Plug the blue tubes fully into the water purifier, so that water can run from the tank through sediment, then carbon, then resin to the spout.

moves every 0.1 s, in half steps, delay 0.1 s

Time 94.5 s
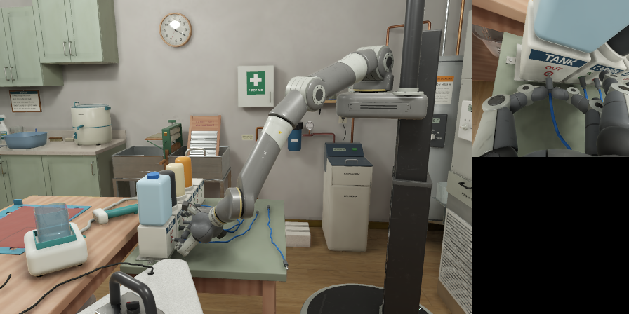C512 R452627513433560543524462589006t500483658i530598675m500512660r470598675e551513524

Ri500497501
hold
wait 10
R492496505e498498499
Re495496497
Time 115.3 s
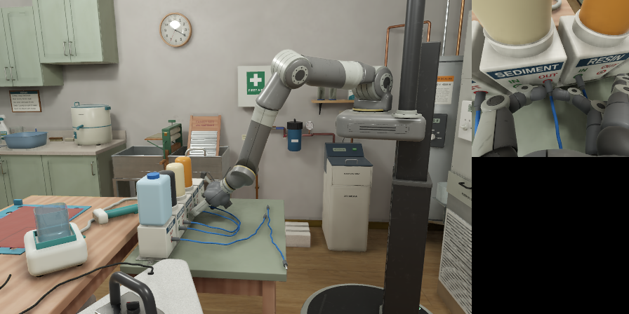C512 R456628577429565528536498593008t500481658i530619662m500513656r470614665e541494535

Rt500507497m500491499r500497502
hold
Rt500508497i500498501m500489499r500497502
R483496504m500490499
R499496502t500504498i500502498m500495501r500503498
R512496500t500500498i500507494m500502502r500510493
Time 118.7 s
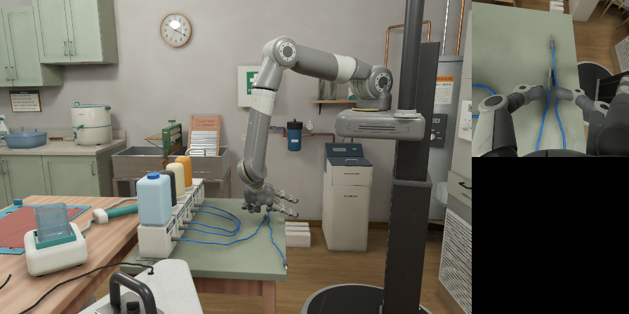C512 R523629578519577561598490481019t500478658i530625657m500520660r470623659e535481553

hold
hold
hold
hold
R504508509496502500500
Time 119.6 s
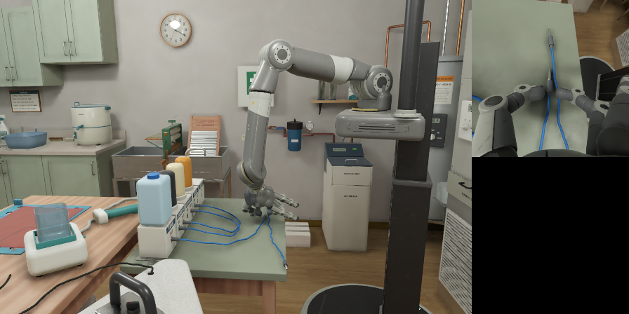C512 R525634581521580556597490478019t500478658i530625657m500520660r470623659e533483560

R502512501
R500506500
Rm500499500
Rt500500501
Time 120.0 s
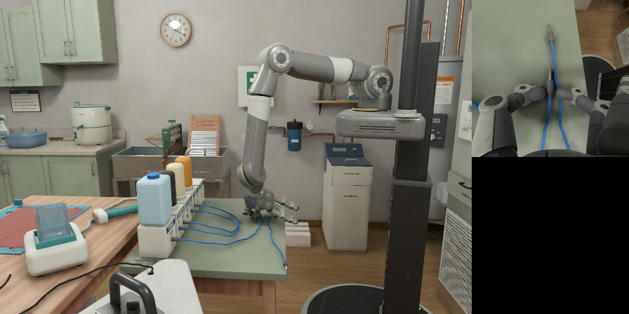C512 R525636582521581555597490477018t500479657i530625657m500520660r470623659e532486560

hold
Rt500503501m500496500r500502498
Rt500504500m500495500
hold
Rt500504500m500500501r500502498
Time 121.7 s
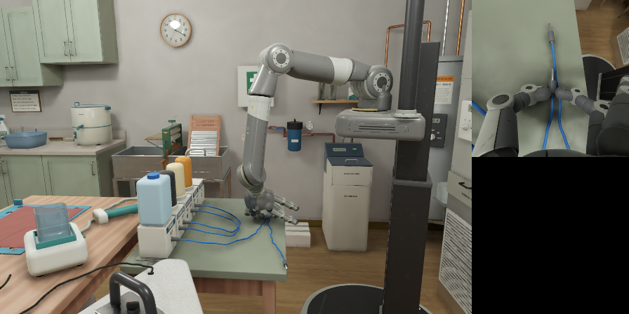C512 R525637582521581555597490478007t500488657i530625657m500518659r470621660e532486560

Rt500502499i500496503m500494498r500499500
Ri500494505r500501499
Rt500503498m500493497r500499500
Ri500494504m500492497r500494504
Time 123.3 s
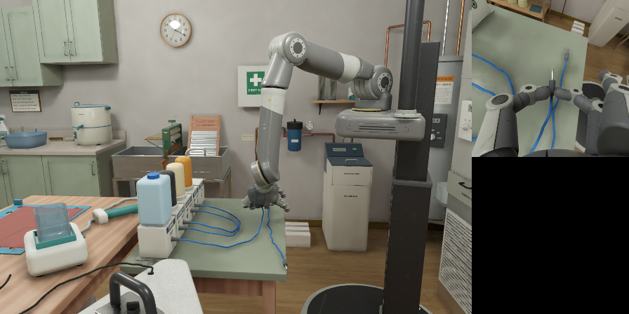C512 R520622575497568573598489514006t500488658i530598675m500517660r470597675e541479542

R483492482512468503500
R480492483510468504500
R478494482508466503500
R475496484505466503500
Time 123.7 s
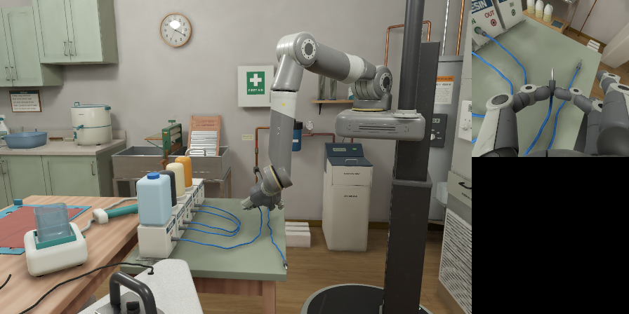C512 R515619571477561576592488537006t500488658i530594676m500517660r470594676e546480532

R473496486503466502500t500507496m500490495
R472498485502466501500t500508495m500488494e511498486
R469498485502466501500t500507496i500499500m500489495e508498491
R466500486500466500500t500508495m500488494
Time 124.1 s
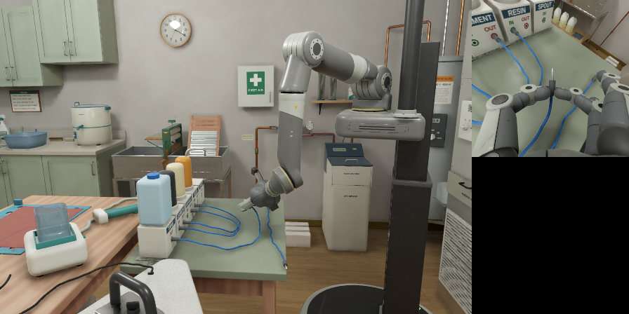C512 R508619567455559567577488562006t500488658i530594676m500517660r470594676e550480526

R464502487498464499500t500507496m500489495r500499500
R461502487497464498500t500508495m500488494
R460504489497466498500t500509494i500501500m500486492
R458506488497466498500t500511493m500484491r500501500
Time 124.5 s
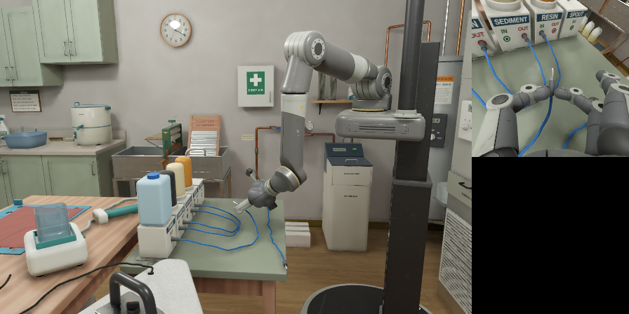C512 R499619563439560552558488581006t500488658i530593676m500517660r470593676e550479527

R455506489496466495500t500512492m500482489
R450510490497466493500t500513491m500480488
R440512491497466493500
R430518492495468492500m500479488
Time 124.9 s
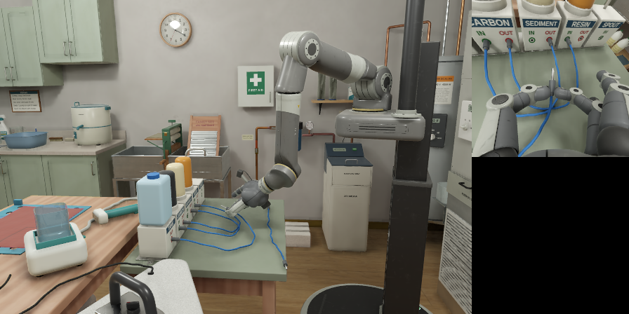C512 R489621561431563537537487592006t500488658i530594676m500517660r470595676e547479531

R425522496495472490500
R431524502497482489500
R446522504498490492500
R471512501
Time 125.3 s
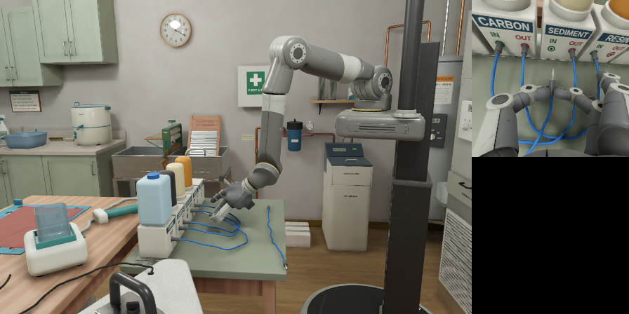C512 R474626559430568522518487598005t500488658i530594676m500517660r470594676e540482542

R490502501
Rt500512493m500482490
Rt500509495i500498501m500487493r500498501
R499498502t500506496m500491495
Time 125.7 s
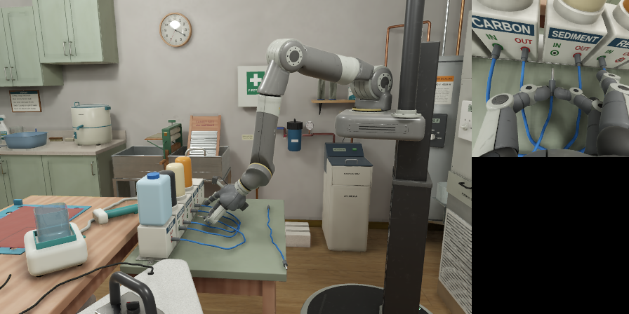C512 R470628559431570520516488598005t500488658i530594676m500517660r470594676e539483544

R491498504498502499500i500499500r500499500
R482500506499502497500
R480500506i500501499m500490495r500501499
R481498504
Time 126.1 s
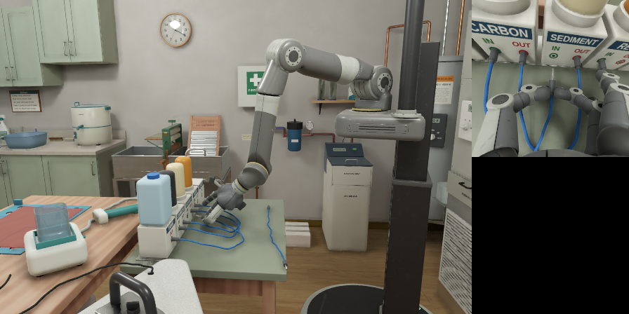C512 R467628560432570520517488598005t500488658i530593677m500517660r470593677e538483545

R481498504499502497500
R481500504
R482500503
R486502503
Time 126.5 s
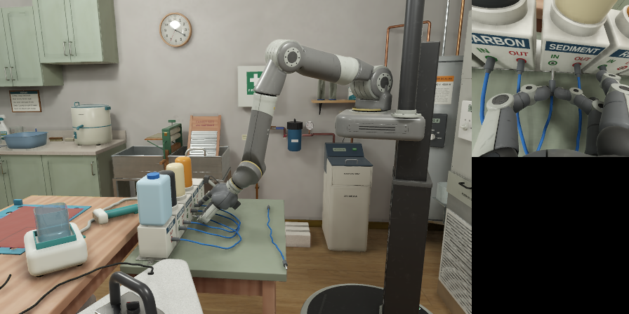C512 R463628561433571521517488598005t500488658i530594676m500517660r470594676e538483546

R489502503
R490504501
R492504502
R492502502498500499500
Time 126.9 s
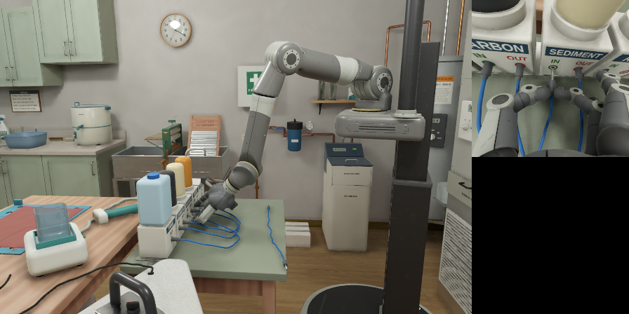C512 R461628562433571520517488598005t500488658i530594676m500517660r470594676e537485546

R493494500494502494500
R494488501491504488500t500507496i500501500m500489495r500501500
R496486502488506485500t500508495m500487493
R496488502488504485500t500507496i500500501m500489495
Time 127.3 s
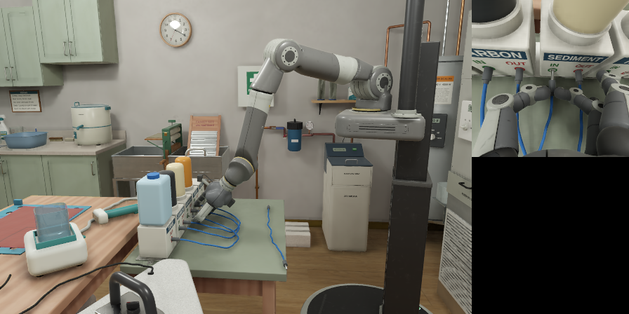C512 R459627562438576518518492598005t500488658i530594676m500517660r470594676e537482549

R491492504492504490500t500508495m500487493
R488496504493506496500t500510494m500485492
R492496502497504498500t500509495i500499500m500486493r500499501
Rt500510494m500485491r500499500
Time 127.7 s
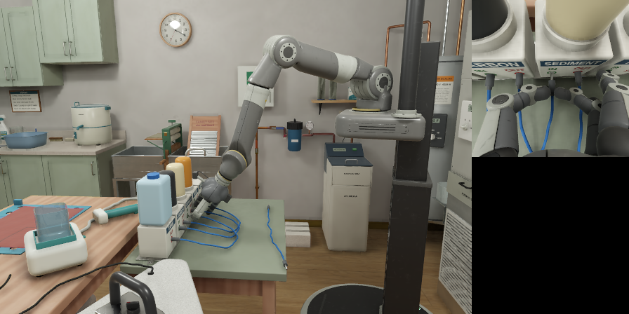C512 R458626562444581515522497598005t500488658i530594677m500517660r470595676e536479552

R495498504t500511493m500483490
Rt500512492i500501500m500481488
R500500500500500500500t500513492m500479487r500501500
Ri500501500
Rt500513491
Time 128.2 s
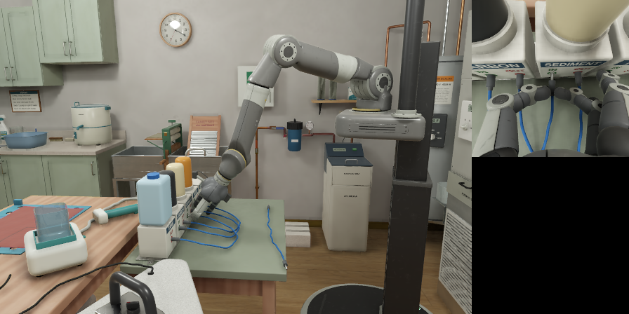C512 R458626562444581515522497598005t500488658i530594677m500517660r470594676e536479552

hold
Rt500511493m500482490
R498500503t500504498m500493497
R496500507t500499500m500501500
Rt500498500m500502500
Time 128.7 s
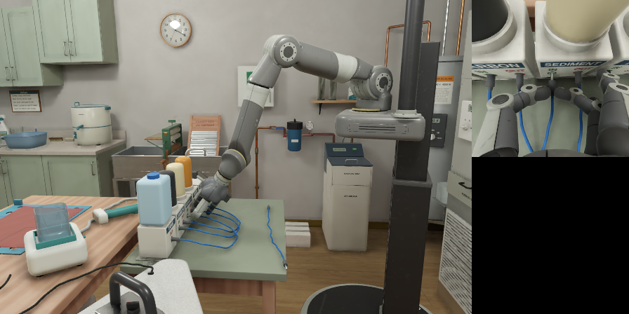C512 R458626562444581515522497598006t500488658i530595677m500517660r470595676e536479553

Rt500496500m500504500
Rt500495500m500505500
Rt500491500i500514492r500514493
Ri500515492m500500499r500519489
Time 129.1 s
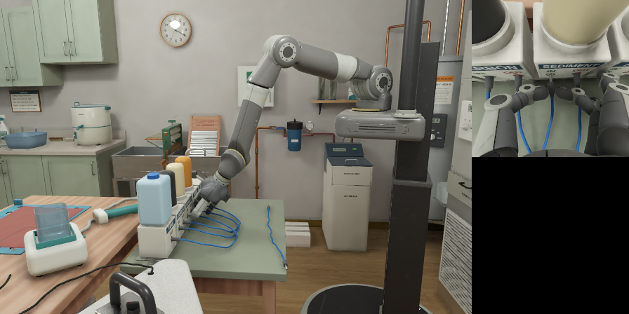C512 R458626563444581515522497598013t500484658i530595677m500521660r470595676e536479553

Ri500518489m500499500r500519489
Ri500516489r500515489
R502500501501500503500i500515489r500514489
R511502502501498513500r500514488
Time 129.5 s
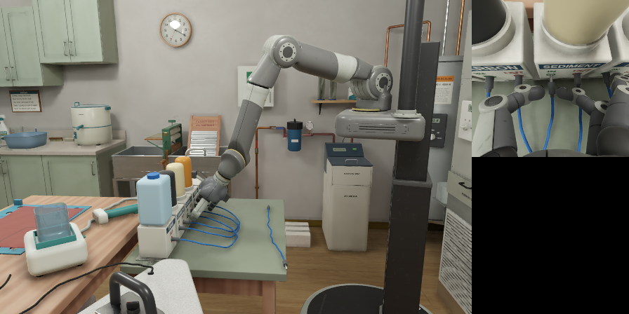C512 R457626563443581515521497598019t500478658i530616664m500521660r470615665e536479553

R521504504504496524500i500506495r500514488
R525504501504496531500r500512489
R524504499504496531500
R517508499502496520500i500501499r500506494
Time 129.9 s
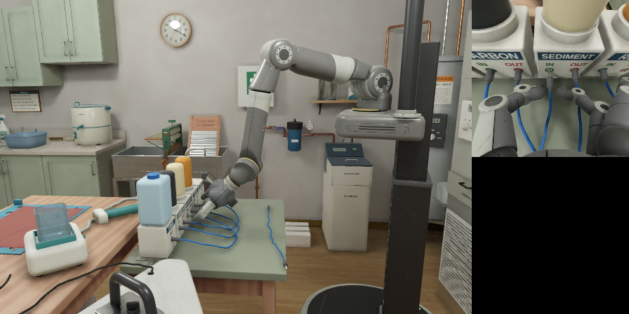C512 R461626563429569515519498598019t500478658i530624658m500520660r470627655e534482557

R506510499
R501508503r500502498
Rr500499500
R500500500r500499501
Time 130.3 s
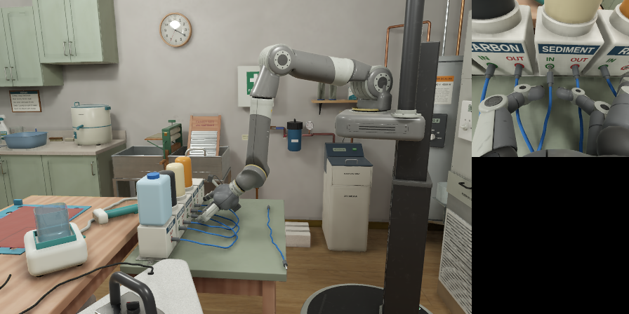C512 R462628563425565514518499598019t500478658i530625657m500520660r470630652e533486557

Rr500498502
Rt500503500m500496500r500498503
Rt500505500m500495500r500496504
Rm500495500
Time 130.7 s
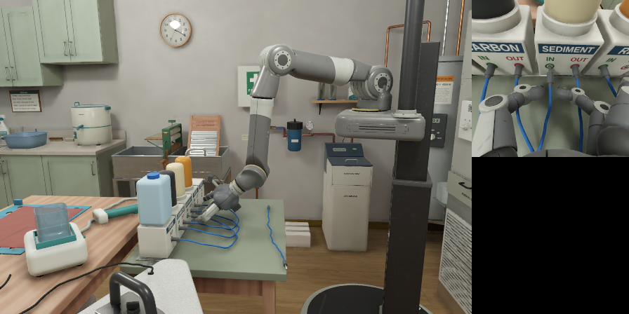C512 R462628563425565514518499598017t500479658i530625657m500519660r470628654e533486557

Rt500504500m500495500
Rt500504500m500495500
Rm500495500
Rt500504500m500495500
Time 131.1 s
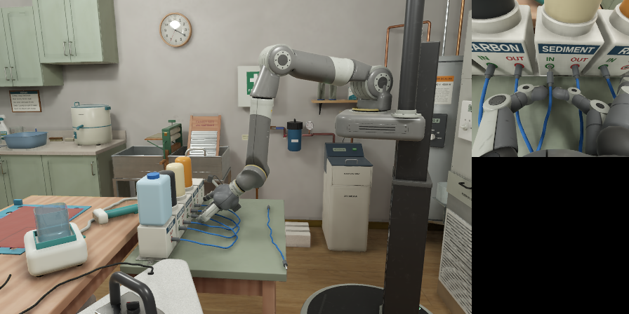C512 R462628563425565514518499598006t500484658i530625657m500513660r470623659e533486557

Rt500504500m500494500
Rt500505499m500494499
Rt500505499m500494499
Rt500503498i500499500m500494497r500502498
Rt500508495i500495505m500486492r500499501
Rt500513491i500493506m500479486r500495504
Rt500514490i500492506m500477484r500492507
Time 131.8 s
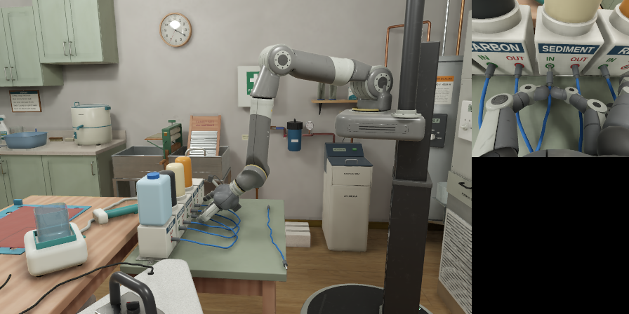C512 R462628563425565514518499598000t500487659i530622659m500509661r470622660e533486557

Ri500492506r500491507
R493496503500502500500i500492506r500492506
R486494503i500492505r500492505
R479494503502502501500i500492505r500494504
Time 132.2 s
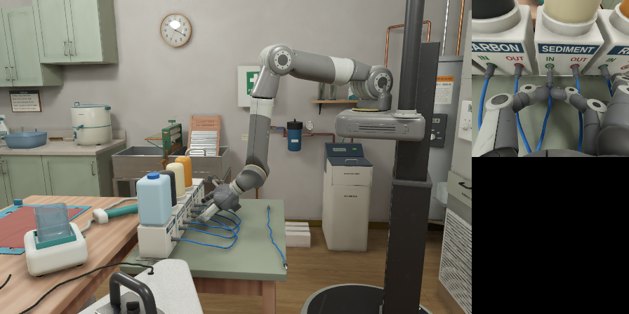C512 R462628563425565515518499598000t500487659i530613666m500510661r470612667e533486557

R478496505i500492505r500494504
R476494504499502502500i500492505m500479487r500494504
R476494504t500513493i500492505r500496502
R472492504i500493504
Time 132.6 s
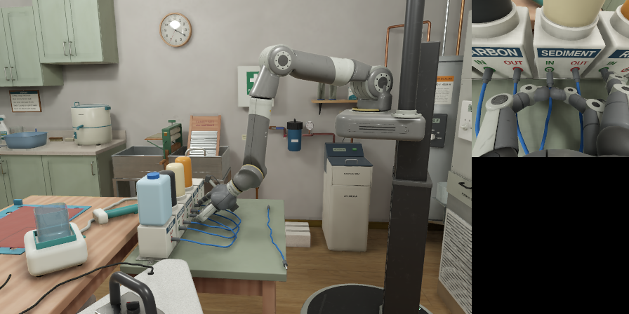C512 R460628563426565516520498598000t500488657i530604672m500507659r470605672e533486557

R466492505r500499500
R464492506i500496502r500497501
R458492507r500496502
Rr500495502
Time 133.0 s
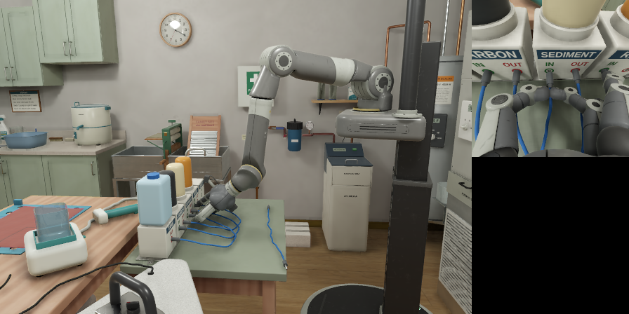C512 R459628563426565517521498598000t500488657i530603673m500508659r470602673e533487556

R469490504r500495502
hold
hold
R489490503t500511494i500497502m500482489r500501500
